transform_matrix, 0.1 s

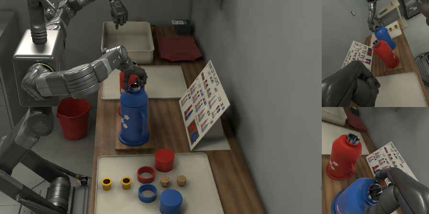R 396 -89 296, 0 0 -100, 77 64 0, 67, tips 15 6 124, 24 88 125, 6 89 125, -10 41 66, -22 39 60. L 324 405 371, 0 -1 -100, -43 90 -1, 0, tips 21 -44 81, 17 -46 124, 6 -43 74, -10 -40 67, -22 -38 60. Base. Camera 341 -1527 1181, 10 82 -57, 99 -10 4
right matrix: -0.640 0.768 0.001 0.396 0.768 0.640 -0.004 -0.089 -0.004 -0.002 -1.000 0.296; gripper: 0.067; thumb: 0.015 0.006 0.124; index: 0.024 0.088 0.125; middle: 0.006 0.089 0.125; ring: -0.010 0.041 0.066; little: -0.022 0.039 0.060
left matrix: -0.905 -0.426 0.000 0.324 -0.426 0.905 -0.006 0.405 0.003 -0.005 -1.000 0.371; gripper: 0.000; thumb: 0.021 -0.044 0.081; index: 0.017 -0.046 0.124; middle: 0.006 -0.043 0.074; ring: -0.010 -0.040 0.067; little: -0.022 -0.038 0.060
base: 0.000 0.000 0.000

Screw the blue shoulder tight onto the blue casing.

right matrix: -0.871 0.491 0.001 0.396 0.491 0.871 -0.006 -0.089 -0.004 -0.004 -1.000 0.296; index: 0.023 0.088 0.125; ring: -0.010 0.041 0.065; little: -0.021 0.039 0.060
left matrix: -0.905 -0.426 -0.001 0.324 -0.426 0.905 -0.005 0.406 0.004 -0.004 -1.000 0.371; index: 0.017 -0.047 0.125; ring: -0.010 -0.041 0.067
